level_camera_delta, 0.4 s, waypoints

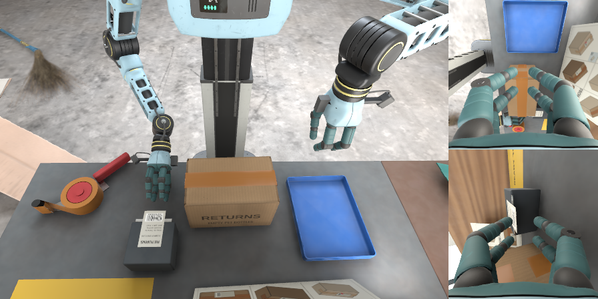R -190 663 339, 1 35 -94, -1 94 35, 32, tips 18 -24 131, 19 24 131, -19 24 131, -19 -24 131. L 226 419 353, 1 100 0, 4 0 -100, 16, tips 19 16 131, 19 -17 131, -19 -16 131, -19 16 131. Base. Camera 739, 1 79 61, 100 -1 0

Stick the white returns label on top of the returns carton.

R500500491500500500490t500505500i500494500m500495500r500505500 L500500500500500500499t500500500i500501500m500500500r500500500 B500500500
